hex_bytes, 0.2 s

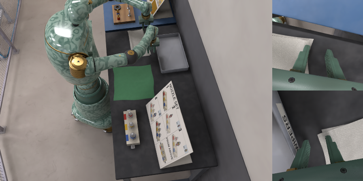R 55 1378 1132, -1 100 0, -99 -1 -12, 34. L 22 1378 1370, 0 100 -2, 99 0 12, 34. Base. Camera 1402, -4 87 50, 100 4 0

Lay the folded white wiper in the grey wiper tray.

7FE7F1801800800800B117FA806801800800800B1E800800800
